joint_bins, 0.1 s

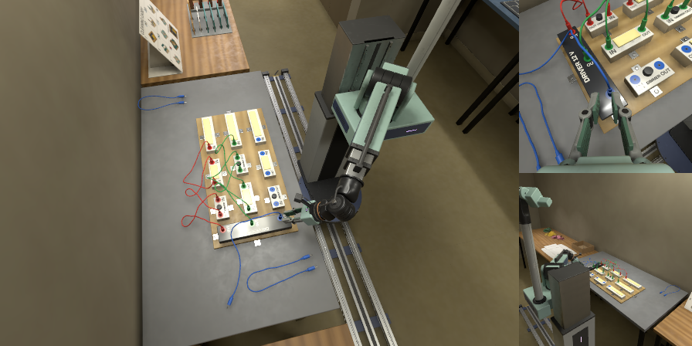R joints 39 79 30 30 -46 -73 94, 380 -465 88, -30 -64 -70, -87 48 -6, 20. Torso joints 705. Base. Camera 760 -663 1096, -50 12 -86, 22 98 0

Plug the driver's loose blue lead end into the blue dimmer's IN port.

131 132 132 132 137 128 133 132 128 128 128 128
